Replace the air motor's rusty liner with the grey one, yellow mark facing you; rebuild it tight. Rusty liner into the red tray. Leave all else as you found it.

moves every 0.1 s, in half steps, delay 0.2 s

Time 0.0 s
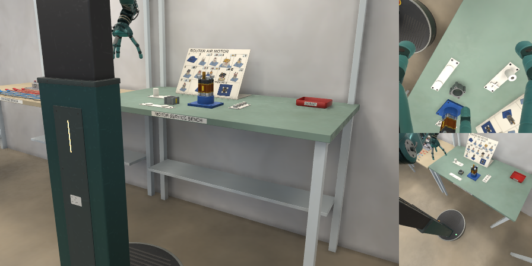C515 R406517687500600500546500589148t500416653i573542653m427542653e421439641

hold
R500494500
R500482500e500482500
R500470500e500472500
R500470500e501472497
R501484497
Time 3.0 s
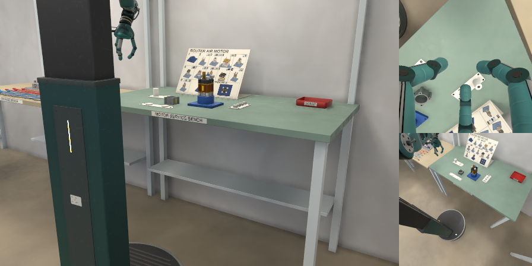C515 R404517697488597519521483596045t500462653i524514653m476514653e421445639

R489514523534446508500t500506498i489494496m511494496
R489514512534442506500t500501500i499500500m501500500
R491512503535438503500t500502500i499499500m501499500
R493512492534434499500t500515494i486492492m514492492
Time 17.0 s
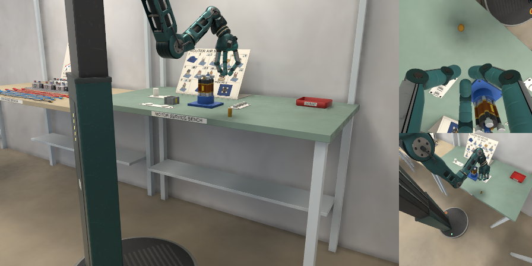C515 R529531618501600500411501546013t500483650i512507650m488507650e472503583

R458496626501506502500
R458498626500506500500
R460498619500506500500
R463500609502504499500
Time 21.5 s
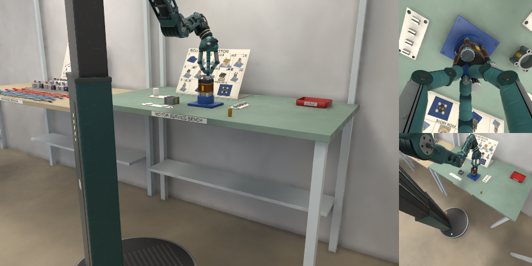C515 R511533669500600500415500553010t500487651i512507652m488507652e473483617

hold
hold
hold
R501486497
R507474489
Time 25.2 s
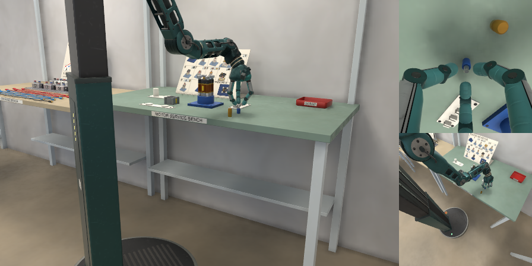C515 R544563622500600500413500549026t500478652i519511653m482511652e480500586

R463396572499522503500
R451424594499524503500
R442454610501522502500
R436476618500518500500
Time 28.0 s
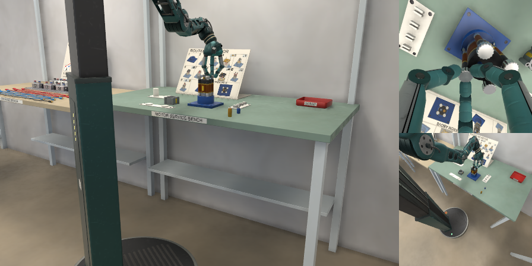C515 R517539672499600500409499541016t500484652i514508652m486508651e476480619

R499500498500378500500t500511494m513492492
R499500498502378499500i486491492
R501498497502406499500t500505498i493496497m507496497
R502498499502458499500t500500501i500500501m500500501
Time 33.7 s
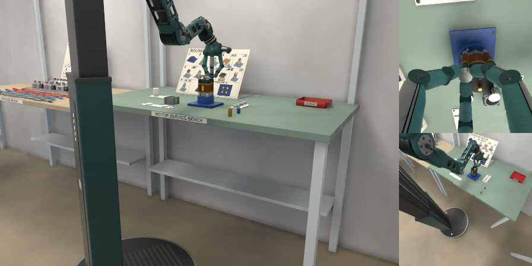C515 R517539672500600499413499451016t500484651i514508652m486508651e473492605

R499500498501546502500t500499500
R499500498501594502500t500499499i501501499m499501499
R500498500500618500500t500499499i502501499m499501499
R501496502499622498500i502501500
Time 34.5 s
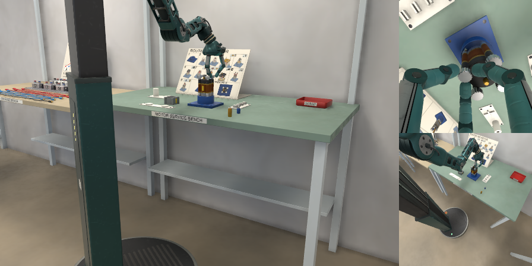C515 R517538672500600500401500512022t500481651i517510651m483510651e474486613

R500500500498580501500t500501501i499499501m501500501
R500502500498546501500t500503501i496498501m503498501
R500502500t500504500i496498500m504498500
R499502498500496500500t500503499i495497498m505497498
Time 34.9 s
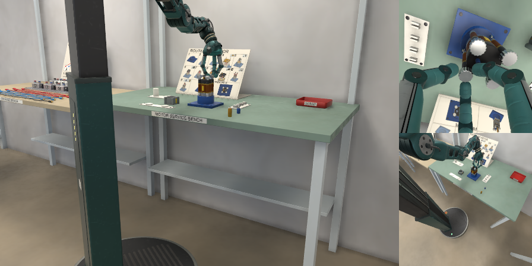C515 R517538672500600500432500574024t500480652i517510652m482510652e479471625

R500500500500484500500t500506497i491495495m509495495
R500500500500452500500t500508496i488493493m511494494
R500500500500422500500i489494494
R500500500502398499500m509495495
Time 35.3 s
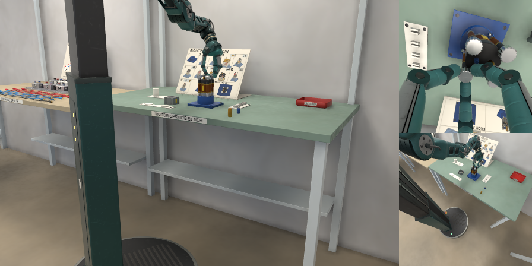C515 R517538672500600500436500577018t500482652i515509653m485509653e479469626

R500500500502386499500t500508496m510494494
R499500498500380500500t500509496i487493493m512493494
R499500498500378500500t500510495i486492492m513492493
R499500498500378500500t500511495i485491491m514492492
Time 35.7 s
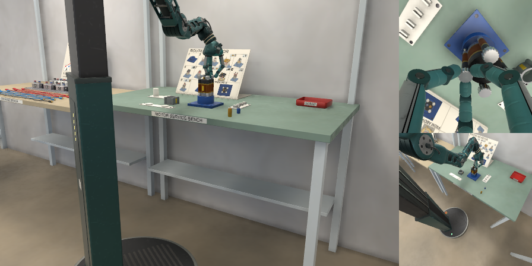C515 R517539672499600500402499519017t500483652i515508652m486508652e474484615

R499500498502378499500
R501498497502408499500
R502498499502454499500
hold
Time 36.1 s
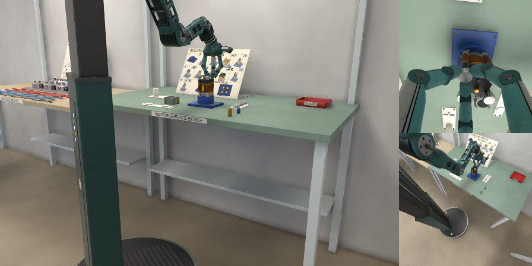C515 R517539672500600499421499438016t500483652i514508652m486508652e473493604

hold
Rt500510495i486492492m513492492
R500498500501506502500t500505498i493496497m507496497
R500498500500518500500t500499500i500500501m500500501
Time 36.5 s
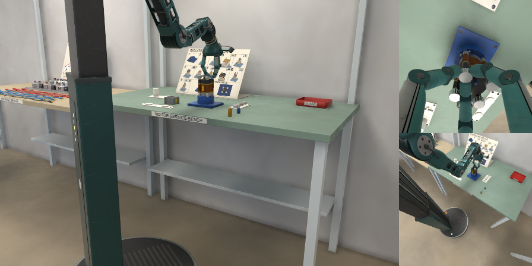C515 R517539672500600500435500424016t500484652i514508652m486508652e474494602

R499500498498556501500i501500500m499500500
R499500498498596501500t500498499i501501499m499501499
R500498500500618500500t500498500i502501499m499501499
R499496503500622500500
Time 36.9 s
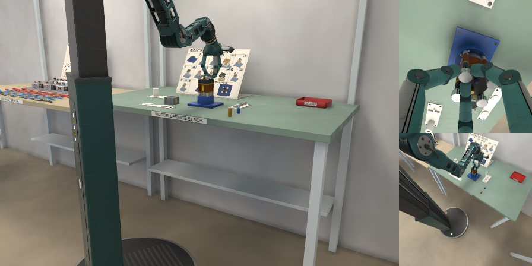C515 R517538672500600500423500436019t500482652i515509653m484509653e474494603

R499496503500622500500m499501500
R501498502499620498500i502501500
R502500499497608499500t500499500
R500500500498596501500m499501500
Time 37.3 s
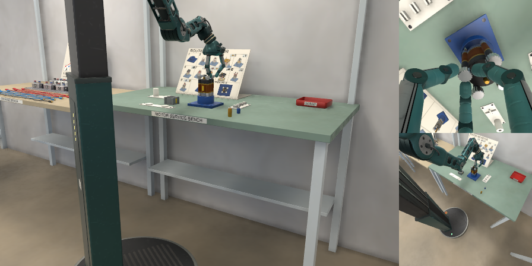C515 R517538672499600501401499515023t500480652i517510652m483510652e474486614

R500500500500578500500t500503501i498499501m503498501
R500502500500544500500i497498501
R499502498500510500500t500504500m504498500
R499502498500494500500t500503499i496498499m504498498
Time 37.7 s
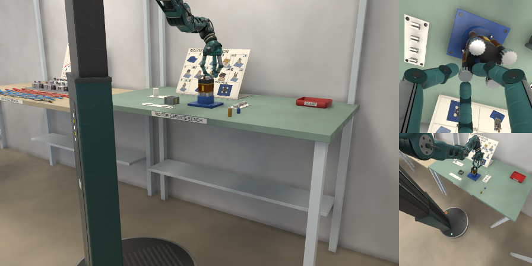C515 R517538672500600500433500574024t500480652i518510652m482510652e479471625

R500500500500482500500t500508496i491495495m510494495
R500500500500450500500t500512494i486492491m515491491
R500500500500418500500i486492491
R500500500500396500500t500512494i485491491m515491491
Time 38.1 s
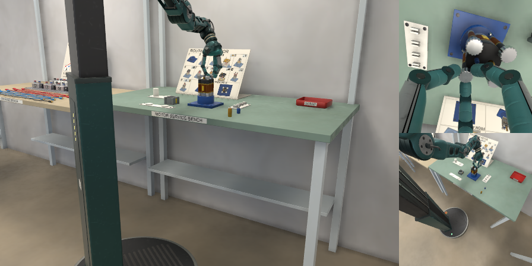C515 R517539672500600500434500575017t500483652i515509652m485509652e479470625

R499498498500386500500
R499498498500380500500
R499500498500378500500
R499500498500378500500
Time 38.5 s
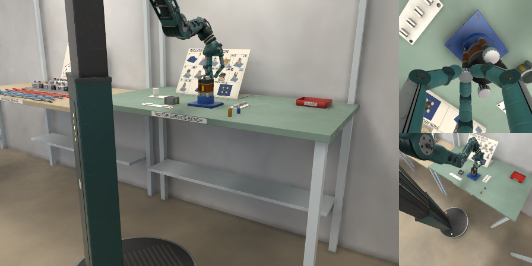C515 R517539672500600500402500517016t500484652i514508651m486508652e474485615

R499498498502380499500t500511495i487492493m514492492
R499498498502416499500t500505498i494496497m506496497
R501498497502468499500t500499500i501500500m499500500
R499500498501532502500
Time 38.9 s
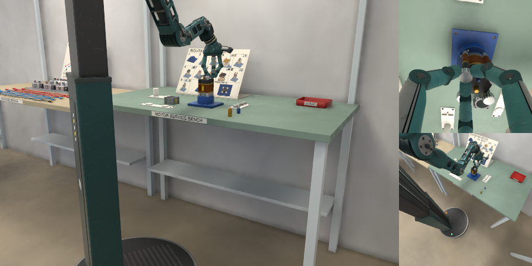C515 R517539672500600499422500437016t500484652i514508652m486508652e473493604

R499500498501584502500t500498500i501501500m499500500
R498500501501614502500t500498500i502501500m499501500
R500496500500624500500i502501500
R501496502498624501500t500499499m499501499
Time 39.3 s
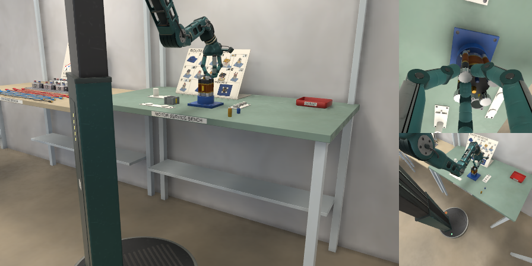C515 R517539672500600500416500446020t500481652i516509652m484509652e473493604

R501496502498622501500
R501498502497612499500t500499500m499501500
R500500500499600498500i501501500
R500502500500586500500t500500501i499500501m501500501
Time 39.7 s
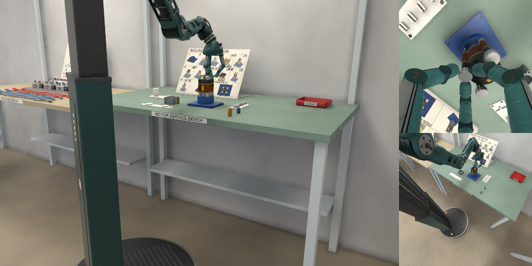C515 R517538672499600501404499529023t500480652i517510652m483510652e475483616

R499502498500554500500t500504501i497498501m503498501
R499500498498520501500m504498500
R500502500498498501500t500502499i497498499m503498499
R500500500500488500500t500505497i492496496m508495496
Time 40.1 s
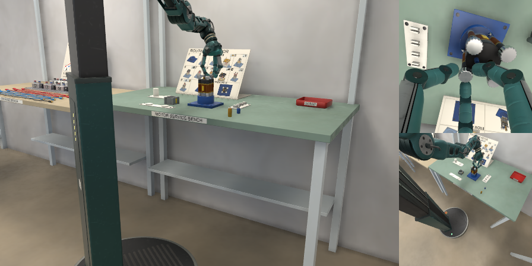C515 R517538672501600500437500577022t500481653i517510653m483510653e479469626

R500500500500460500500t500508496i489494494m511493494
R500500500501426502500i489494494
R500500500501402502500t500508497m511494494
R499500498502388499500t500509496i488493493m512493493
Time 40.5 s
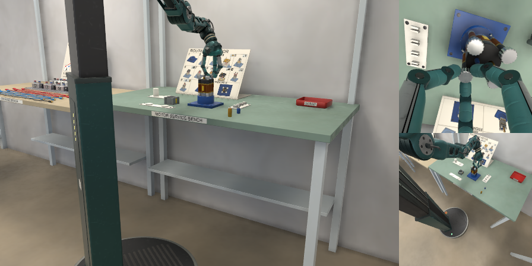C515 R517539672500600500429500570017t500483652i515508652m486508652e478472624

R499500498502380499500t500510496i486492493m513492493
R499500498500378500500t500511495i485491492m515491492
R499500498500378500500i485491491m515491491
R499500498502378499500
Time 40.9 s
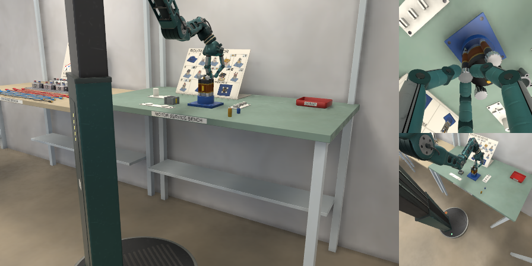C515 R517539672499600500400499502016t500484652i514508652m486508652e473487612

R499498498502400499500
R500498500502444499500
hold
hold
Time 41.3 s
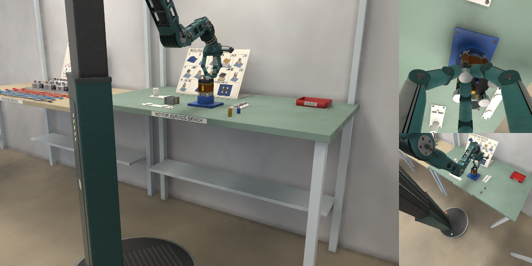C515 R517539672500600500429500429015t500484652i514508652m486508652e474494603

hold
R500498500500506500500t500506497i492495495m508495495
R499498498500518500500t500501500i499499500m501499500
R499500498501556502500t500499500i501500500m499500500
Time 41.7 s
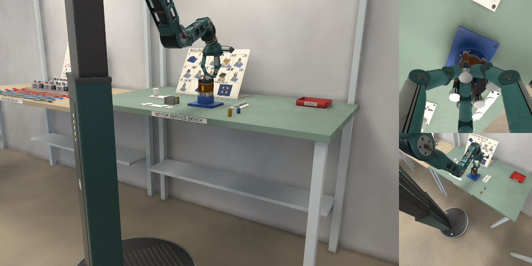C515 R517539672500600500435500424015t500484652i514508652m486508652e474494602

R499500498499596503500t500499500i501501500m499501500
R500498500498618501500t500498499i502501499m499501499
R501496502499622498500t500498499m498501499
R501496502499624498500i502501500
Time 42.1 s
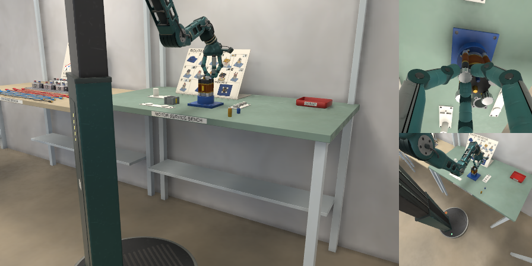C515 R517539672499600500412499452020t500482652i515509652m484509652e473492605

R500498500500622500500
R501498502500608500500i502501501m499501501
R500500500498596501500t500499501
R500502500498578501500t500502501i498499501m502499501
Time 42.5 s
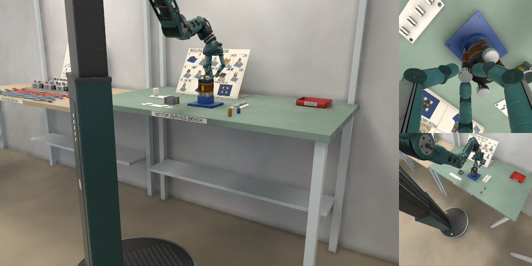C515 R517538672500600501406499535024t500480652i517510652m483510652e475482617

R500502500498542501500t500503500i496498500m504498500
R500502500500510500500t500505500m504498500
R499500498500494500500t500503499i496497498m505497498
R499500498500482500500t500506497i491495495m509495495
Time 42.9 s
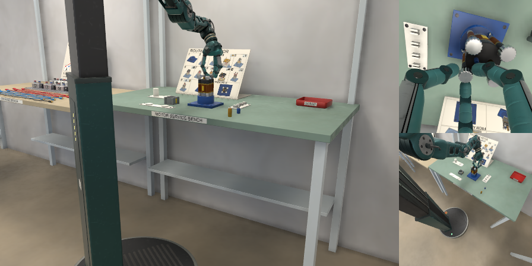C515 R517538672500600500437500578021t500481652i516509653m483510653e480468627

R500502500500450500500t500508496i488493494m511494494
R500500500500420500500i489494494
R500500500502398499500
R500500500502384499500t500508496i488493493m512493493
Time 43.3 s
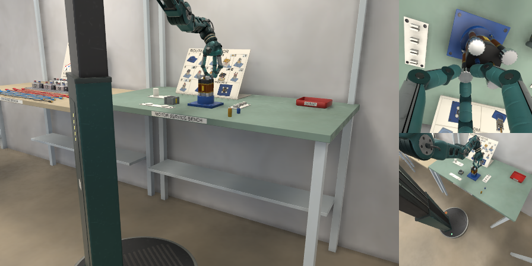C515 R517539672500600500426500567016t500484652i514508652m486508652e478473624

R499500498500378500500t500510495i486492492m513492492
R499500498500378500500t500511495i485492492m514492492
R499500498500378500500
R499500498502380499500t500509496i487493493m513493493
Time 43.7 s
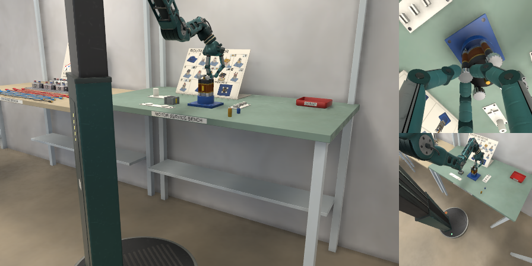C515 R517539672499600500400499496016t500484651i514508651m486508652e473488611

R499498498502416499500t500504498i494497497m506497497
R500498500502468499500t500499500i501500500m499500500
R500500500501532502500t500499500
R499500498501584502500t500498500i501501500m499501500
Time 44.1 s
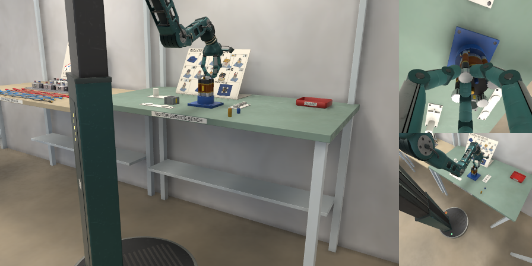C515 R517539672500600500428500430016t500484651i514508651m486508652e474494602

R499498498500614500500t500498500i502501500m499501500
R500496500499624498500
R501496502500624500500
R501498502498622501500
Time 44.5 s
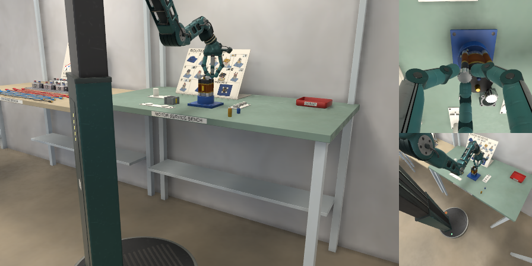C515 R517539672499600500406499465021t500481652i516509652m484510652e473492607

R501500502498614501500m499501500
R500500500497600499500t500499500i501501500
R500500500500586500500t500501501i499500501m501499501
R500500500500554500500t500503501i497498501m504498501
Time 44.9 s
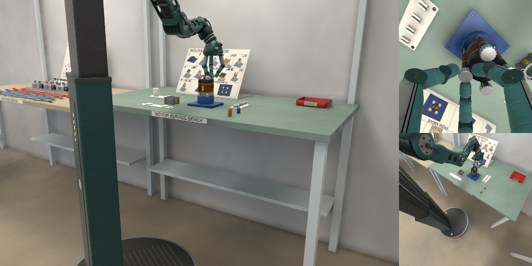C515 R517538672500600501408499539023t500480652i517510652m483510652e476479619

R499500498498518501500t500504500m504498500
R499502498498498501500t500504499i495497498m505497498
R500502500500488500500t500507497i491495495m510494495
R500500500500460500500t500510495i487493492m514492492
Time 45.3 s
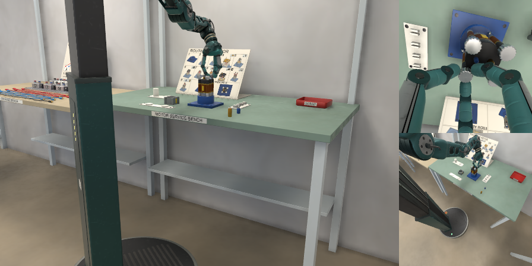C515 R517538672500600500437500578019t500482653i516509653m485509653e480468626

R500500500500426500500i488493493
R500500500500402500500i488493493
R499500498502388499500t500510495i486492492m514492492
R499500498502382499500t500511494i485491491m515491491
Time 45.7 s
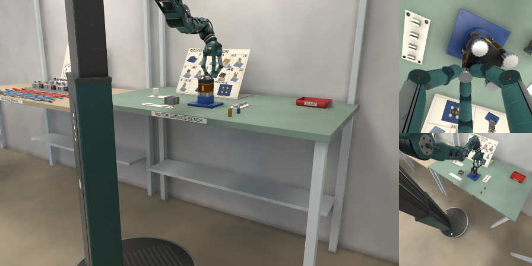C515 R517539672500600500419500558016t500484652i514508652m486508652e477476622

R499500498500378500500
R499500498500378500500
R499500498500378500500
R501498497502400499500
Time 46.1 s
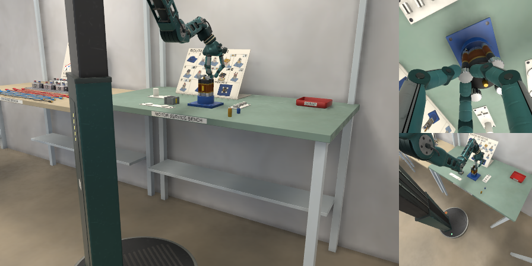C515 R517539672500600500402500481016t500484651i514508652m486508652e473490609

R502498499502444499500
hold
hold
R500498500501500502500
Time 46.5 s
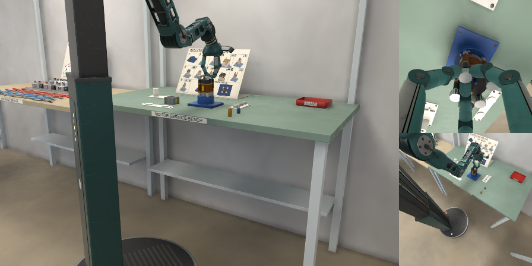C515 R517539672500600500433500426016t500484651i514508652m486508652e474494602

hold
hold
R500498500500506500500t500506498i492495496m509495496
R500498500500518500500t500501500i499500500m501499500
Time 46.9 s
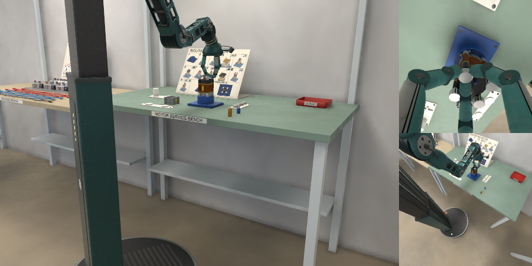C515 R517539672500600500436500424016t500484651i514508652m486508652e474494602

R499500498498556501500t500499500i501500500m499500500
R499500498498596501500t500499499i501501499m499501499
R500498500500618500500t500498499i502501499m499501499
R501496502499622498500i502501500
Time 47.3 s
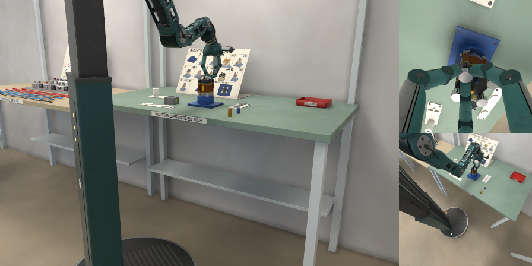C515 R517538672500600500424500435019t500482652i515509652m485509653e474493603

R501496502499624498500t500499500m499501500
R500498500500622500500
R500500500500608500500m498501500
R500500500498596501500t500499500i501501500
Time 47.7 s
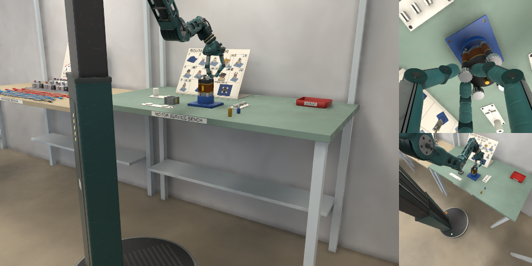C515 R517538672500600500401500515022t500480651i517510652m483510652e474485614

R500500500498578501500t500502501i498499501m503498500
R500500500500542500500t500503501i497498501
R500502500500510500500m504498500
R499502498500494500500t500501499i497498498m503499498
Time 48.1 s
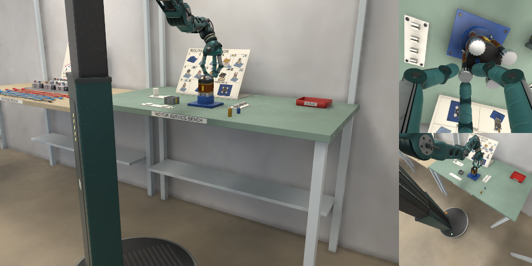C515 R517538672500600500433500574023t500480652i517510652m482510652e479470625

R500502500500482500500t500505497i493496495m507496496
R500502500500450500500t500508496i489494494m511494494
R500500500500420500500
R499500498500398500500i489494495
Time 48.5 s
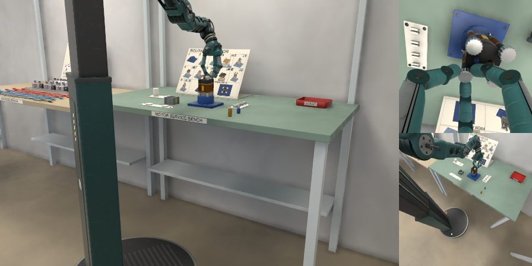C515 R517539672500600500433500575018t500483652i515508652m485509652e479470625

R499500498500386500500t500509496i488493494m512493494
R499500498500378500500t500510495i486492492m513492492
R499500498502376499500t500511495m514492492
R499500498502378499500
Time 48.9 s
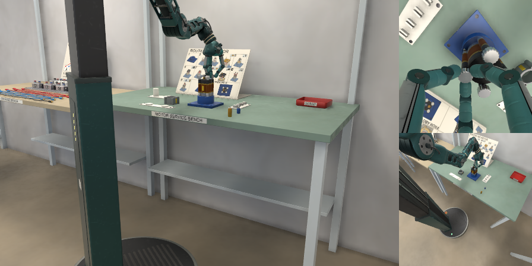C515 R517539672499600500402499518016t500483651i514508652m486508651e474485615

R499500498502380499500t500509496i487493493m512493493
R502498499502416499500t500504498i494497497m506497497
R502500499502468499500t500499500i501500500m499500500
R500500500501532502500t500499500
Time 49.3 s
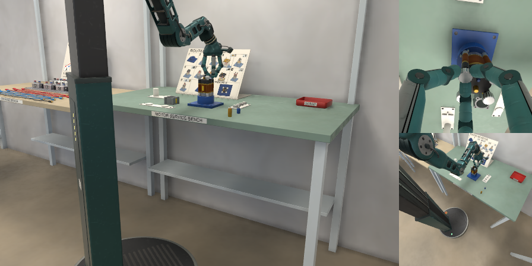C515 R517539672500600499422500437016t500484651i514508651m486508651e473493604

R499500498499586503500t500498500i501501500m499500500
R500500500501614502500i501501500
R501496502500622500500
R501496502499624498500
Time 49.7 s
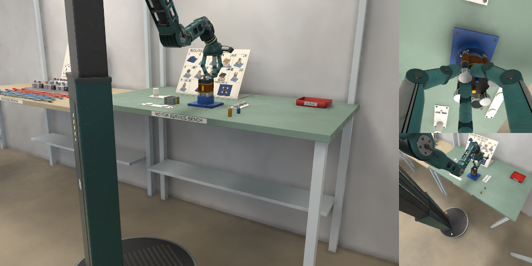C515 R517539672499600500416499446020t500481652i515509652m484509652e473493604

R501496502497624499500m500500499
R500498500498614501500
R501498502500600500500
R500502500500586500500t500500501i499500501m500500501
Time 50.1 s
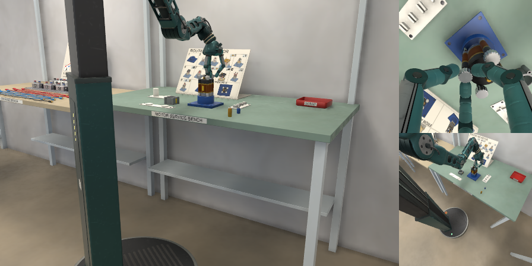C515 R517538672500600500404500529021t500481651i516509652m484509652e475483616

R500502500500554500500t500503501i498499501m501499502
R499502498500518500500m502499501
R499502498500496500500t500501500i498499499m501500500
R500500500500488500500t500503498i493496496m505497497
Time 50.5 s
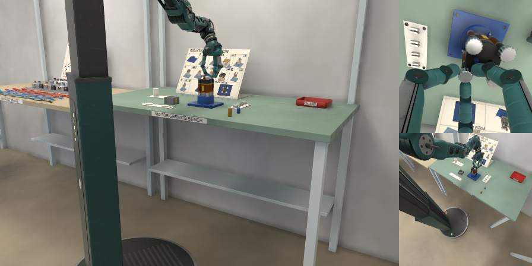C515 R517538672500600500435500576021t500481652i516509653m483510652e480469626

R500502500498460501500t500506496i489494494m509495495
R500500500500426500500t500507496i489494494m510494494
R500500500500402500500m509495495
R500500500502388499500t500508497i488493494m510494495
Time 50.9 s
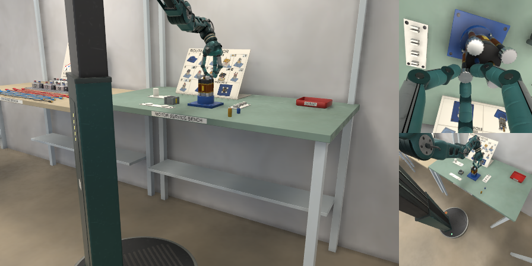C515 R517539672500600500433500574018t500483652i515508652m485509652e479472624

R500498500500382500500t500509496i487492493m511494494
R499500498500378500500t500510495i485491492m513493493
R499500498500378500500
R499500498502378499500
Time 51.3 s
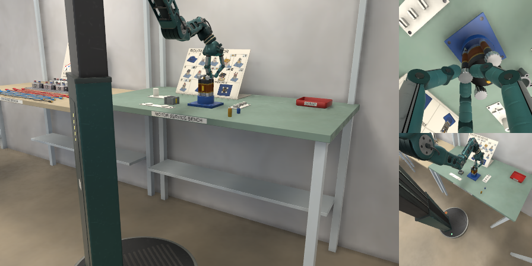C515 R517539672499600500400499502016t500483651i514508652m486508651e474487612

R499498498502400499500t500510495
R500498500502444499500
hold
Rt500508496i488493493m510494494
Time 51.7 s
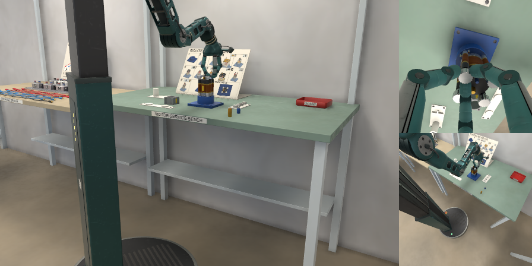C515 R517539672500600500429500429016t500484651i514508652m486508651e474494603

Rt500506497i490494495m508495496
R499498498500502500500t500504498i495497497m504497498
R499498498500508500500t500501500i499500500m501500500
R499500498500532500500t500499500i501500500m499500500
